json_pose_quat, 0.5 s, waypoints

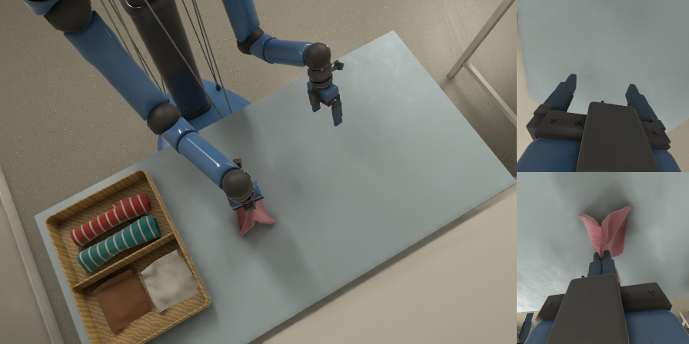R 638 -33 125, 2 9 -100, -13 -99 -9, 6. L 507 327 143, 42 0 -91, -89 -17 -42, 94. Base. Camera 932 -107 1318, -29 12 -95, 49 87 -4
{"right": {"position": [0.638, -0.033, 0.125], "rotation": [0.044, -0.997, 0.064, -0.007], "gripper": 0.006}, "left": {"position": [0.507, 0.327, 0.143], "rotation": [0.139, -0.748, 0.628, -0.166], "gripper": 0.094}, "base": [0.000, 0.000, 0.000]}

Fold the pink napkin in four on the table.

{"right": {"position": [0.651, -0.052, 0.153], "rotation": [0.119, -0.977, 0.174, -0.029], "gripper": 0.000}, "left": {"position": [0.507, 0.327, 0.142]}}
